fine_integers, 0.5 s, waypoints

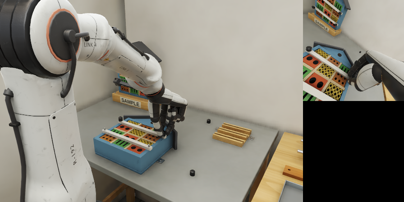R 515 219 920, 1 1 -100, 98 20 1, 2, tips 22 51 177, 34 72 177, 8 78 177, -15 61 80, -31 59 73. Base. Camera -73 -354 1384, 63 67 -39, 73 -69 -2
51531,21936,91998,19844,24309,184,224,2218,5129,17653,3358,7194,17732,781,7771,17674,-1458,6052,7969,-3112,5922,7251,0,0,0

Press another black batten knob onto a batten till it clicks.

51565,21921,91936,19873,24345,91,0,2493,7710,16764,3030,6161,17327,782,6704,17199,-1493,6102,7937,-3047,5914,7246,18,1,-1
